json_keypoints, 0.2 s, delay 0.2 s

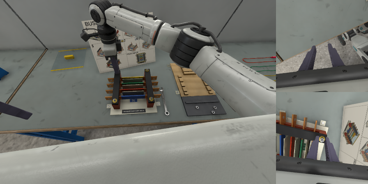R 539 54 84, 0 0 -100, 100 0 0, 20. L 310 390 141, 0 0 -100, -39 -92 0, 41. Base. Camera 138 -10 470, 52 -7 -85, -14 -99 0
{"right": {"points": [539.0, 53.7, 203.6, 519.1, 53.8, 83.6, 559.2, 53.7, 83.7]}, "left": {"points": [310.3, 389.7, 260.6, 298.5, 362.1, 140.6, 322.0, 418.1, 140.7]}, "base": [0.0, 0.0, 0.000]}

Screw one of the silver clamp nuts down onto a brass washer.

{"right": {"points": [539.1, 53.3, 203.9, 526.5, 38.0, 83.9, 552.1, 68.9, 83.9]}, "left": {"points": [310.5, 389.5, 260.7, 298.5, 362.0, 140.6, 322.0, 418.1, 140.8]}, "base": [0.2, 0.1, 0.000]}
